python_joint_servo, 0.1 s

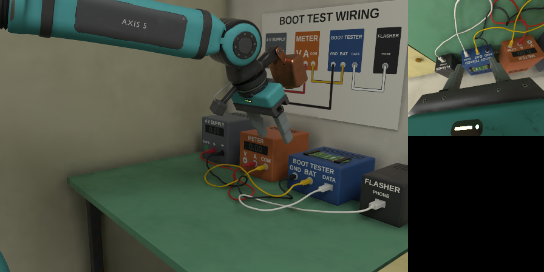R joints -4 -18 117 8 49 -15, 588 62 173, 53 14 -84, -27 96 0, 60. Camera 152 -617 344, 36 91 -22, 93 -37 0
arm.servo_j([-0.075, -0.311, 2.034, 0.136, 0.854, -0.257])
arm.gripper.move(0.060)

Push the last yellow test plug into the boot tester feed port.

arm.servo_j([-0.070, -0.325, 2.030, 0.136, 0.876, -0.258])
